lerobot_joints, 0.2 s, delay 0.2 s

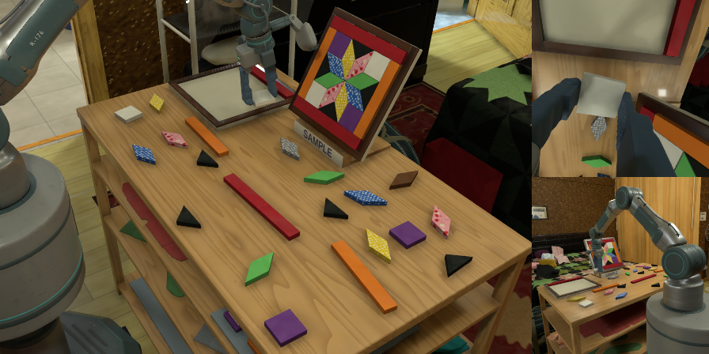R joints 15 43 80 -4 46 103, 701 -189 106, 19 -10 -98, 88 -42 21, 54. Torso joints 79. Base. Camera -303 -1046 840, 60 52 -61, 66 -75 2
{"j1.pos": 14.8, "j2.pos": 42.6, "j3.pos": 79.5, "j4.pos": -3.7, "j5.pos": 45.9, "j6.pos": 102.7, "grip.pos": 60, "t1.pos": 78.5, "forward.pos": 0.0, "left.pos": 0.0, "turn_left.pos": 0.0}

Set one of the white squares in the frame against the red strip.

{"j1.pos": 7.4, "j2.pos": 53.2, "j3.pos": 63.7, "j4.pos": -2.9, "j5.pos": 50.5, "j6.pos": 102.6, "grip.pos": 56, "t1.pos": 78.5, "forward.pos": 0.0, "left.pos": 0.0, "turn_left.pos": 0.0}
